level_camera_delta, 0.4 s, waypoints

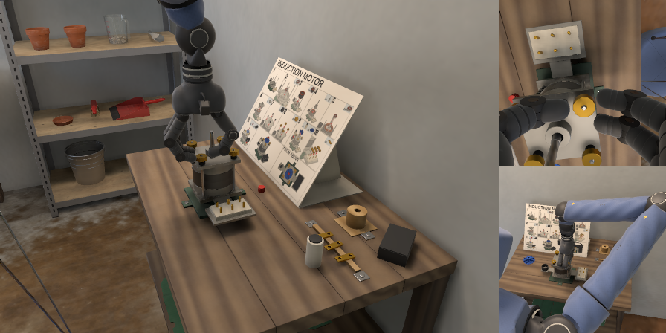R -106 399 791, -1 100 0, -98 -1 -21, 26, tips 0 -25 159, 15 24 160, -15 23 160. Base. Camera 542, 0 47 88, 100 0 0

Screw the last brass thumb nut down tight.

R499502500500500500492t500505500i500495500m500496500 B500500500
